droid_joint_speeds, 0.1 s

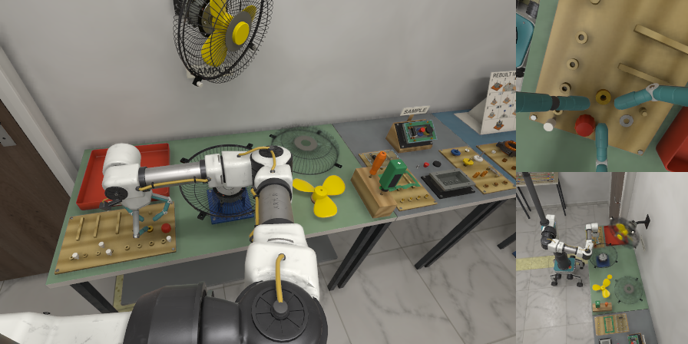R joints 78 12 -94 107 75 -87 96, 467 110 826, 0 0 -100, 100 0 0, 32, tips 0 -22 167, 20 12 167, -20 11 168. Torso joints 349. Base. Camera -39 -154 1601, 69 -10 -72, -9 -99 6

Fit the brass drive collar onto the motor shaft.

[-0.08, -0.02, -0.07, -0.05, -0.10, 0.07, -0.01, 0.82, 0.000, 0.000, 0.000, 0.000, 0.000, 0.000, 0.000, 0.000, 0.000, 0.000, 0.000, 0.000, 0.00]
